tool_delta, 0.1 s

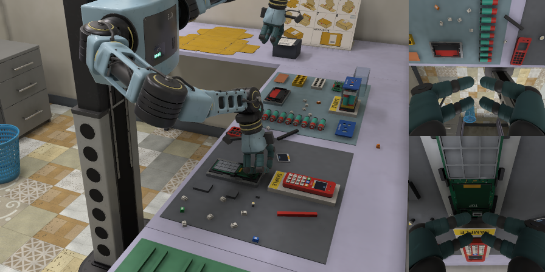R 165 671 1021, 27 96 -11, 39 0 92, 15, tips 19 -16 109, 19 15 109, -19 14 109, -19 -14 109. L 224 442 1466, -11 99 4, -39 0 -92, 7, tips 19 12 109, 19 -12 109, -19 -12 109, -19 12 109. Base. Camera 1492, 0 48 88, 100 0 0

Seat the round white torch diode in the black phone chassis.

R491491479500500500499t500501500i500499500m500500500r500500500 L500500500500500500499t500500500i500500500m500500500r500500500
